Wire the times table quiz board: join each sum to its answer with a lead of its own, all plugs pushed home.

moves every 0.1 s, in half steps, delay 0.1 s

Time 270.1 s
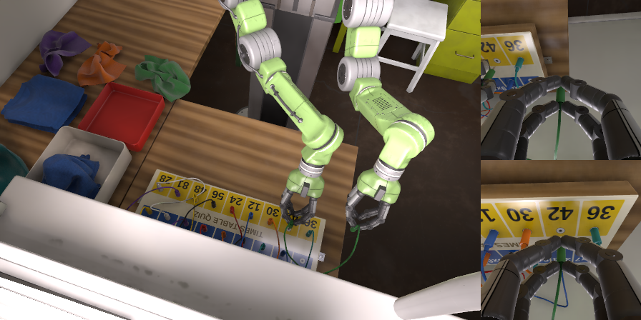C561 R543708323484586451595501469000t518494646i518507646m482509647r482491647e519653423 L581692316481588457592500460000t518506647i518493647m482491647r482509647e590666415

R498522504
R500518502500500498500
R498512502
R498506502
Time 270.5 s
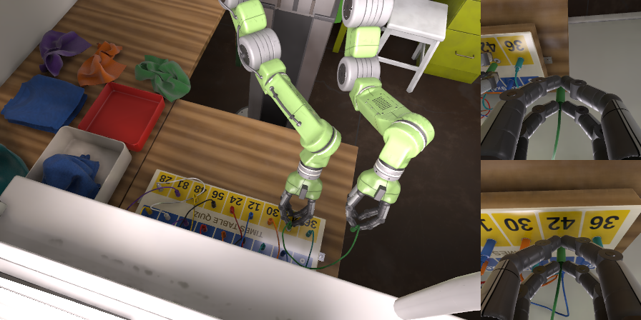C561 R543713324484586451595500469000t518494646i518507646m482509647r482491647e519653423 L581692316481588457592500460000t518506647i518493647m482491647r482509647e590666415

R498504504
hold
hold
hold
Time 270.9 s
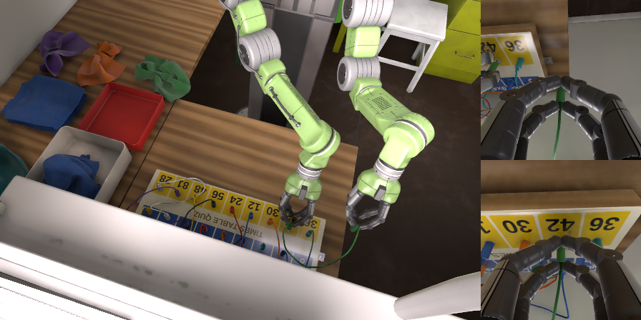C561 R543713324484586451595500469000t518494646i518507646m482509647r482491647e519653423 L581692316481588457592500460000t518506647i518493647m482491647r482509647e590666415

R498508504
R498514504
R498524506
R500528506
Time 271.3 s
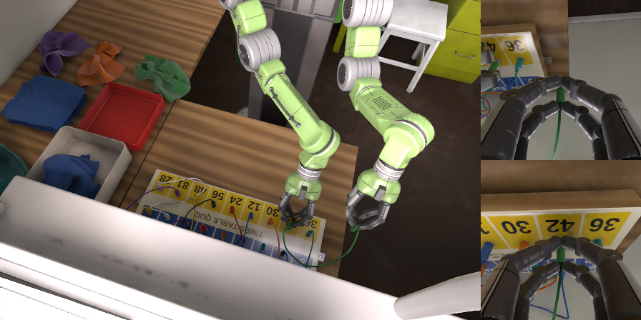C561 R543714324484586451595500469000t518494646i518507646m482509647r482491647e519653423 L581692316481588457592500460000t518506647i518493647m482491647r482509647e590666415

R499534510
R499538510
R496536508
R496530508
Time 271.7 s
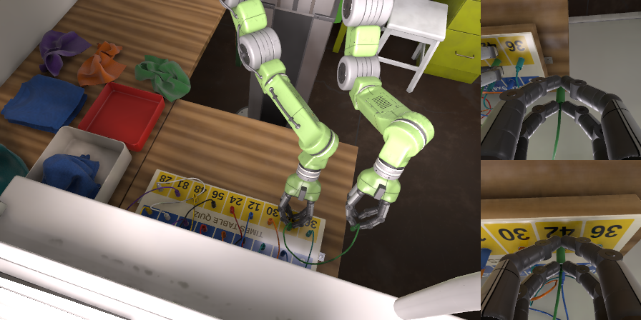C561 R544716324484585449595499469000t518494646i518507646m482508647r482491646e519653423 L581692316481588456592500460000t518506647i518493647m482491647r482509647e590666415

R496518508
R496506506
R496496504
R496490502
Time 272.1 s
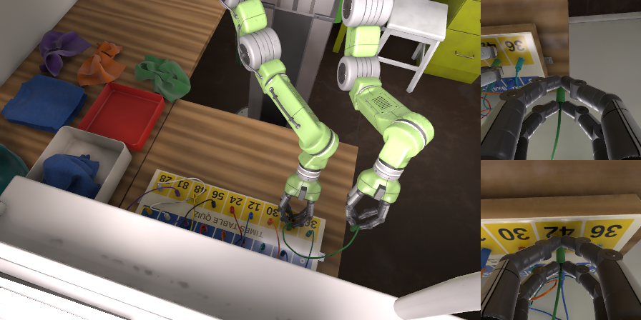C561 R544716324484585450595500469000t518494646i518507646m482508647r482491647e519654424 L581692316481588457592500460000t518506647i518493647m482491647r482509647e590666415

R496490502
R498490502
hold
hold
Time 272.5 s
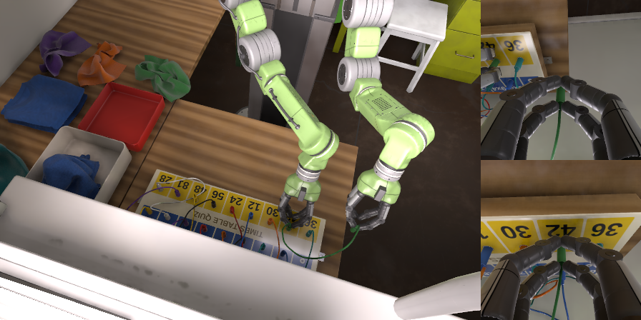C561 R543715324484586451595500469000t518494646i518507646m482509647r482492647e519654423 L582693316481588457592500460000t518506647i518493647m482491647r482509647e590666415

hold
hold
hold
Rt500503499m500493497r500507497 L496498502
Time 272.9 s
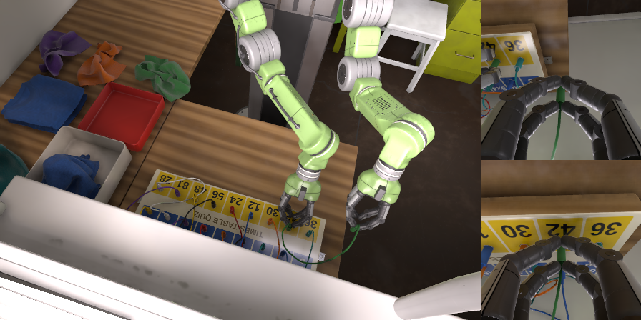C561 R543715324484586452595500469000t518494646i518507646m482509647r482492647e519653423 L582692316481588457592500460000t518506647i518493647m482491647r482509647e590666415

Rt500499499i500500499m500498498r500502498
Rt500491500i500508500m500506499r500494499 L492498500
R498494502t500486500i500513500m500512499r500488499 L490498499
R500490506t500487501i500513501m500512501r500487500 L490498499
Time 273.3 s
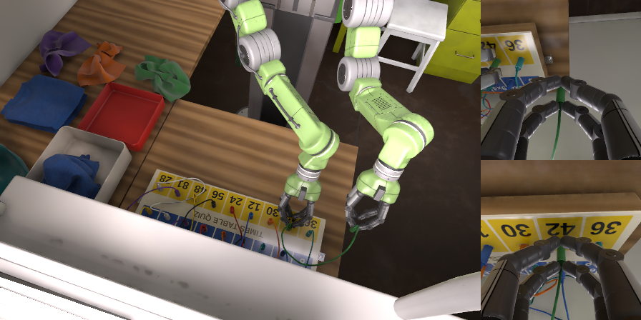C561 R543715324484586451595500469001t518492646i518508646m482509646r482491647e519653423 L581692316481588457592500460000t518506647i518493647m482491647r482509647e590666415

R501482512t500493500r500491500 L490498499
R505464520m500503500r500496500 L490498497
R506448528r500499500 L488498497
R500432528500498500500 L488498499
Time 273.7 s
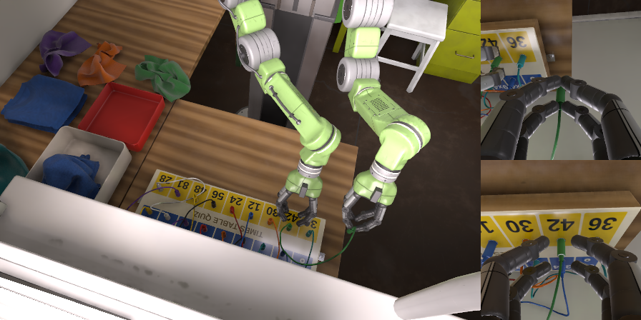C561 R544711326484586451595500469025t518479646i518520647m482521647r482479646e518654425 L579692315481588457592500460000t518506647i518493647m482491647r482509647e589665414

R488428525502498500500 L488496499
R460440504504496500500 L480496493498498500500
R433458480504492500500 L467498486498496500500
R407474460504490500500 L440498474496494500500
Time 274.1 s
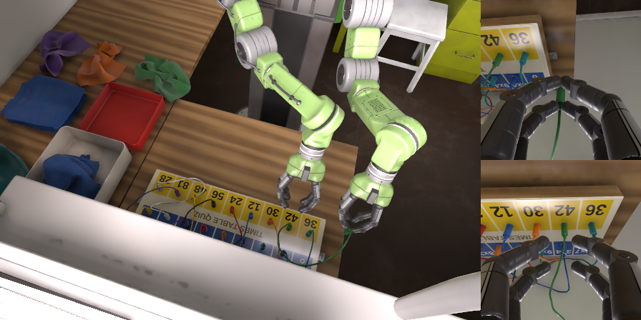C561 R542697329486586451596499471026t518479646i518521647m482521646r482479646e516656428 L576692314481588456592500461000t518506647i518493647m482491647r482509647e588665413

R399482450506490500500 L418498463496492500500
R407486454504492500500 L405502460494490500500
R426488465502494500500 L409512461494490502500
R455492481502496500500 L434524472
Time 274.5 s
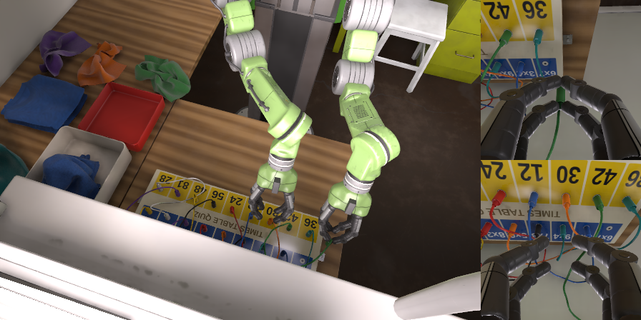C561 R523693320489588454597500478026t518479646i518521647m482521646r482479646e509653422 L561693306483587453594499466000t518506647i518493647m482491647r482509647e583663408

R480494493 L461534486498496502500
R494496500 L484532497498498500500
L494524500
L498512502
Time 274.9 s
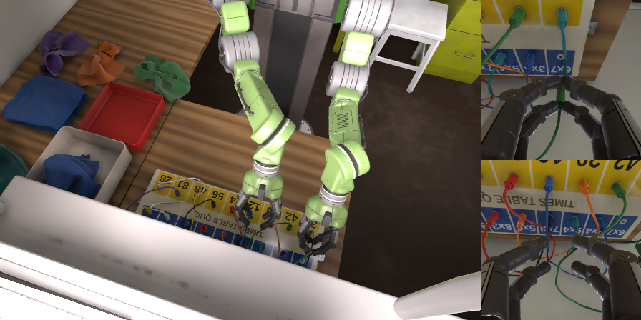C561 R517692317490589454598500479026t518479646i518521647m482521646r482479646e506652420 L552699301485586452595500469000t518506647i518493647m482491647r482509647e579663405

hold
hold
L500498502
hold
